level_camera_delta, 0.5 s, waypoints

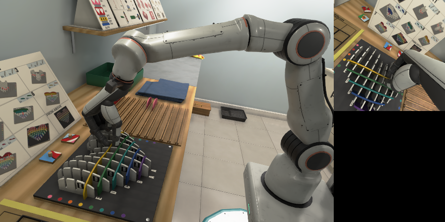R -130 402 525, 28 96 -8, -92 29 27, 0, tips 21 51 177, 23 81 178, 9 59 101, -14 57 93, -31 57 82. Base. Camera 1302, 5 46 89, 99 -12 0

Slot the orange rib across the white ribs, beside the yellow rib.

R488458539502500504501t500500500i500500500m500502504r500500500l501499502 B500500500
